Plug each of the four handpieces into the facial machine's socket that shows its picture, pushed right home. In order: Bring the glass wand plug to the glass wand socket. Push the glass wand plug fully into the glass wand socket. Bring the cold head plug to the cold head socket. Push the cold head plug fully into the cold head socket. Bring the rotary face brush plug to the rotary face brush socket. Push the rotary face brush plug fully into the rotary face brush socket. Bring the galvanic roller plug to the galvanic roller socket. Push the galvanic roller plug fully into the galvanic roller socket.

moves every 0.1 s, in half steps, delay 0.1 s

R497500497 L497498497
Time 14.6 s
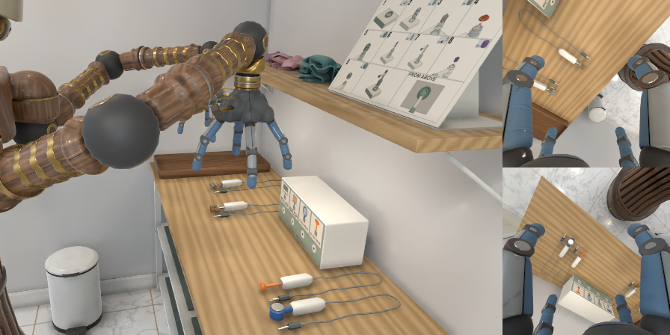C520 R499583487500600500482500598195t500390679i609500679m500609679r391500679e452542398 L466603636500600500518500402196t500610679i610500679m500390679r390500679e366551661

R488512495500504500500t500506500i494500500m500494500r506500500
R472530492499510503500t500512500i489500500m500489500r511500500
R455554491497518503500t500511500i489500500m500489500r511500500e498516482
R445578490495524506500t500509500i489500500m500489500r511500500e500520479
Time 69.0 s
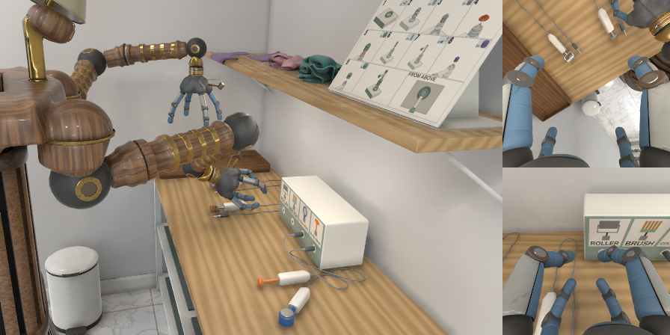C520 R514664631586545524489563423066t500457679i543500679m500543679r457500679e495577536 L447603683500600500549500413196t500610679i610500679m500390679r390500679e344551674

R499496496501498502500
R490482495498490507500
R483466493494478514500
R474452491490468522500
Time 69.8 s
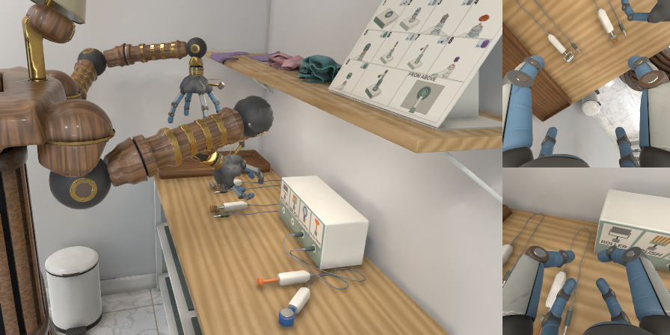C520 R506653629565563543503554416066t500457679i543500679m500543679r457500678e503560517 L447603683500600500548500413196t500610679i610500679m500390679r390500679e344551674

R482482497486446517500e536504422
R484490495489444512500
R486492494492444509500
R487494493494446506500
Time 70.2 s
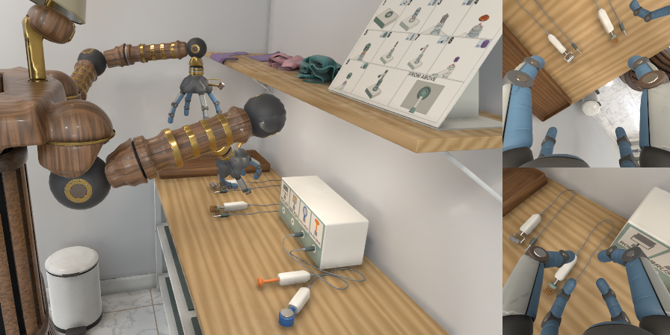C520 R501650629537576554531545416066t500457679i543500679m500543679r457500678e510557501 L447603683500600500549500413196t500610679i610500679m500390679r390500679e344551674

R487496493494446506500
R488498495495450504500
R492498496499456503500
R492500496499458503500
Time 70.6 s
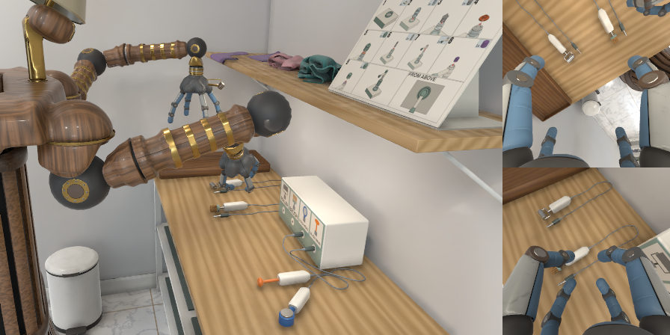C520 R497650629511579560560542432066t500457679i543500679m500543679r457500678e511554493 L447603683500600500548500413196t500610679i610500679m500390679r390500679e344551674

R492502496498458501500e528572477
R490502495498458501500e535606477
R494504494498456501500e526600483
R490502495498452501500e516588497
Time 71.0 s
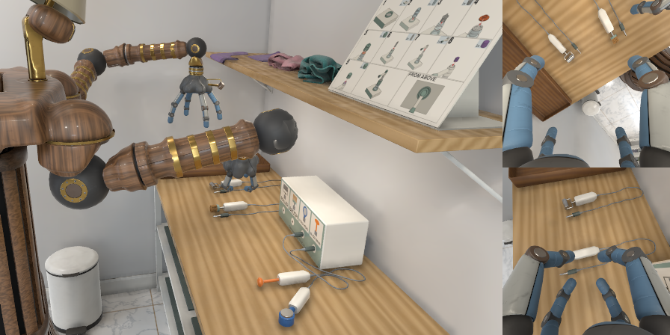C520 R495651628492581559578542453066t500457679i543500679m500543679r457500678e516566487 L447603683500600500549500413196t500610679i610500679m500390679r390500679e344551674

R488504495498450501500
R489506497500448500500
R487508498500444500500
R487510498500444500500
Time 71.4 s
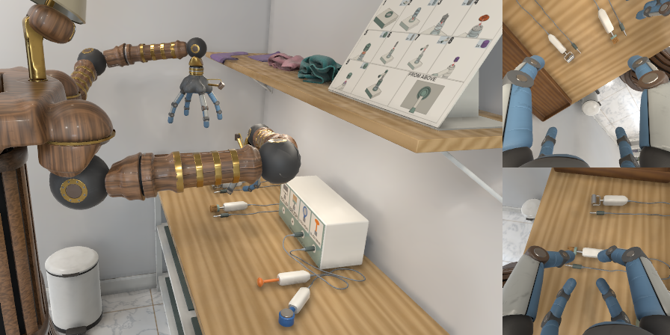C520 R492652627471581551590542485066t500457679i543500679m500543679r457500678e519583488 L447603683500600500548500413196t500610679i610500679m500390679r390500679e344551674

R485512498503444501500
R485514500503444501500
R485516500501444502500
R485518500501446502500
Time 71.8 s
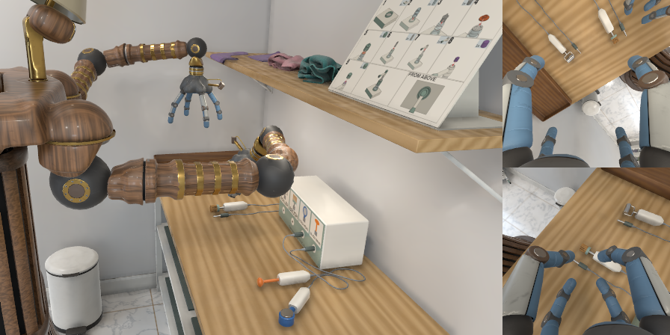C520 R489654627451580534587542525066t500457679i543500679m500543679r457500678e516595498 L447603683500600500548500413196t500610679i610500679m500390679r390500679e344551674

R485522500501446502500
R484524501501444504500
R484526501501448504500
R485526500501454502500
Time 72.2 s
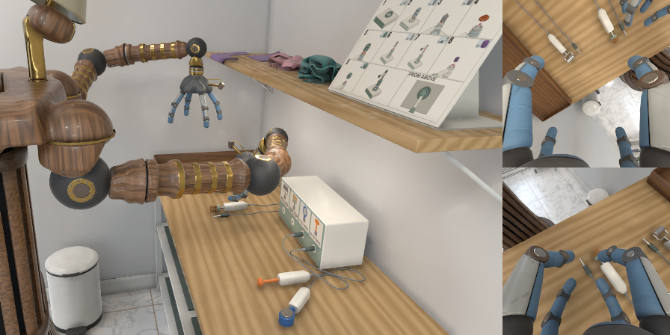C520 R485659627439578512568544559066t500457679i543500679m500543679r457500678e508600516 L447603683500600500548500413196t500610679i610500679m500390679r390500679e344551674

R489522499500462500500
R491518499500472500500
R495512497500482500500
hold
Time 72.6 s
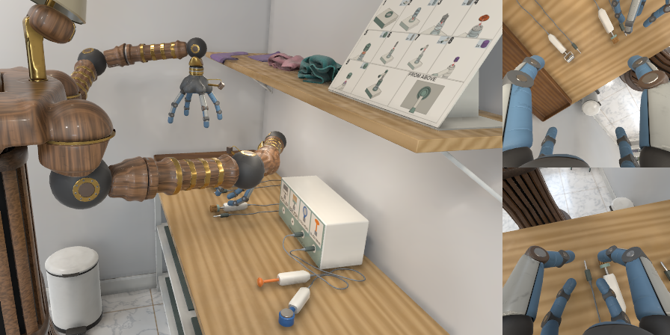C520 R483664627436576494546545576066t500457679i543500679m500543679r457500678e499603530 L447603683500600500548500413196t500610679i610500679m500390679r390500679e344551674

R499500496
R499498496499500498500
hold
hold
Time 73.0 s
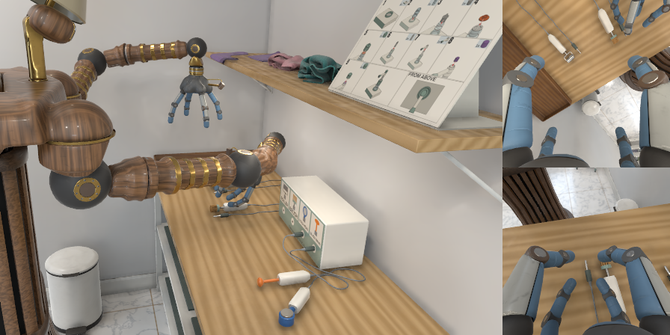C520 R483665627436576491544545578066t500457679i543500679m500543679r457500678e497603532 L447603683500600500548500413196t500610679i610500679m500390679r390500679e344551674

R497498497
R497500497t500502500i498500500m500498500r501500500
R497516499t500507500i493500500m500493500r506500500
R497536503t500511500i489500500m500489500r511500500
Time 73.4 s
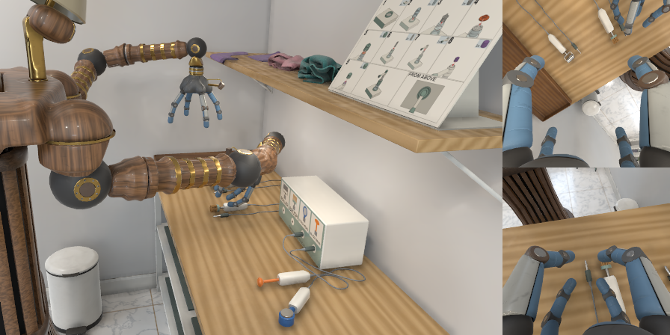C520 R482665627436577491544545578065t500457679i543500679m500543679r457500678e497603532 L447603683500600500549500413196t500610679i610500679m500390679r390500679e344551674

R495552506t500505500i495500500m500495500r511500500
R495560504t500505500i495500500m500495500r505500500
R496552501t500501499i498500499m500498499
R499542496t500505498i493500498m500493498r503500498
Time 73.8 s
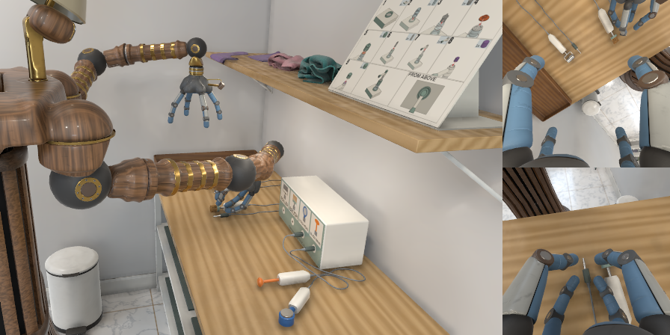C520 R482676628436576491544546577049t500466679i535500679m500535679r467500679e494608536 L447603683500600500548500413196t500610679i610500679m500390679r390500679e344551674

R499528496t500501500i499500500m500499500r501500500
R499518496t500502500i496500499m500496499r504500499
R497510497t500504498i494500497m500494497r507500497
Rt500507497i490500495m499491496r510501496
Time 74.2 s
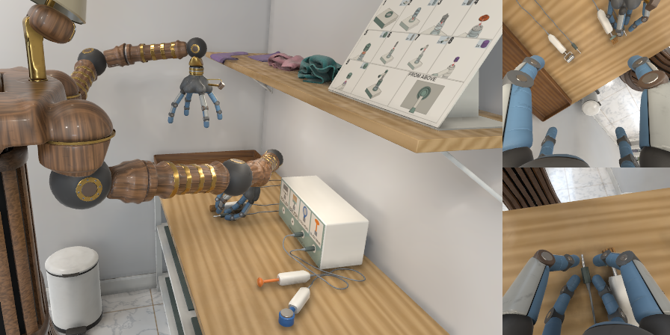C520 R482683628436576491544546578041t500469678i531500678m501529678r470499677e492612537 L447603683500600500548500413196t500610679i610500679m500390679r390500679e344551674

Rt500506497
R499498496500502500500t500504499i495500499
Rt500494503i509500505m499509505r490501505
Rm499511506r488502506
